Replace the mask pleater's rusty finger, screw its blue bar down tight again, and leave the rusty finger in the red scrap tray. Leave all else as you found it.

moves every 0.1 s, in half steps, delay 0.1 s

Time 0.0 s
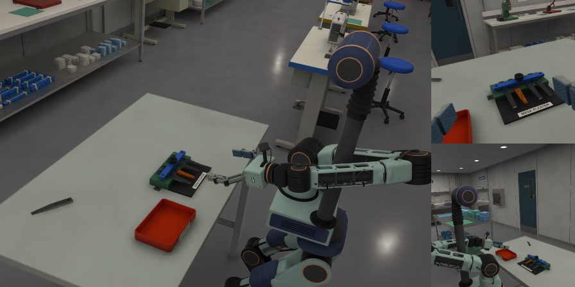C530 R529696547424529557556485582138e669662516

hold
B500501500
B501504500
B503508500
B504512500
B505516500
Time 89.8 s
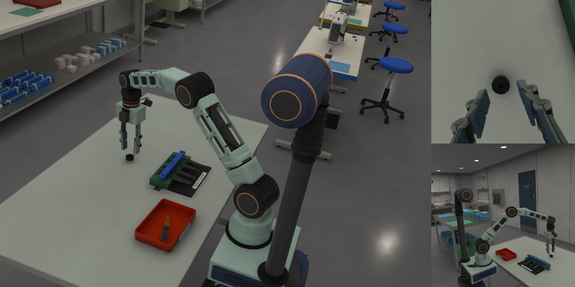C530 R445727608500600500587500452047e501633545

R496534502500510500500
R496544502500510500500
R497538503500508500500e485514500
R500524500
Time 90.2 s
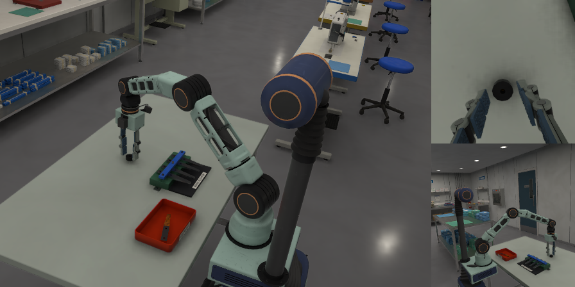C530 R444735609500600500584500446047e498636546

R500512500
hold
hold
hold
R502498499500500500460
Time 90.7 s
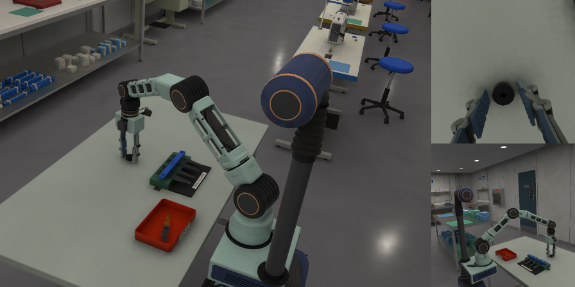C530 R444736609500600500584500446047e498636546

R500500500500500500460
R500500500500500500460
R500500500500500500463
hold
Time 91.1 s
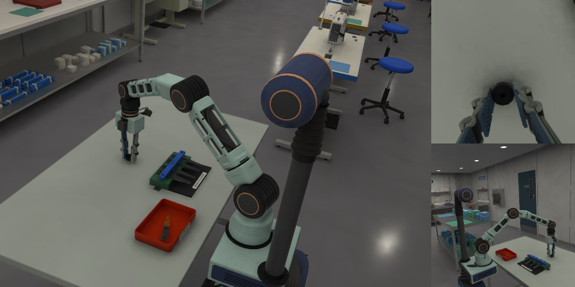C530 R444736609500600500584500446031e498636546

hold
hold
hold
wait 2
R500484500
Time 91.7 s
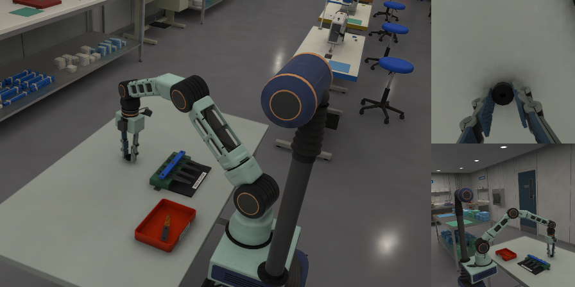C530 R444736609500600500584500446030e498636546

R500462500
R504432498500498500500
R514416496500492500500
R542426485500474500500
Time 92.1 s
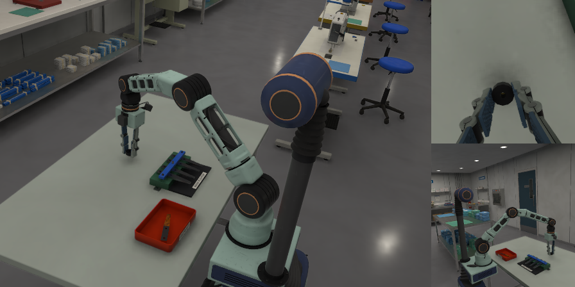C530 R445725608500600500585500447030e502631544

R571450473499458498500
R590474467499446498500
R599490463499442498500
R599500463499442498500
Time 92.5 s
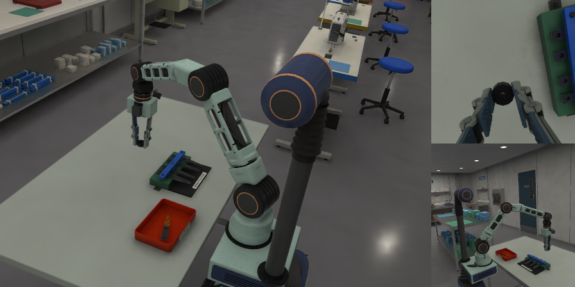C530 R464716601500600500599500484030e517618537

R598500463499440498500
R594502465499442498500
R583508470497450499500
R554516479497468499500
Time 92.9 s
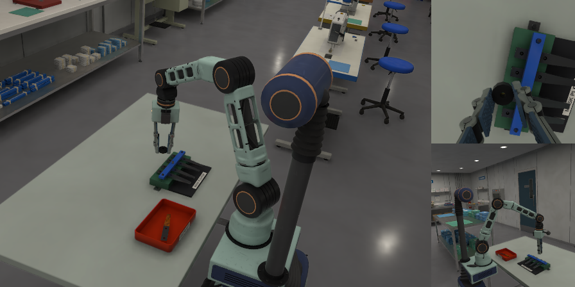C530 R482717594499600501598500522030e532610529

R523522492499486498500
R505516497
R502506499
R500500500500500500500
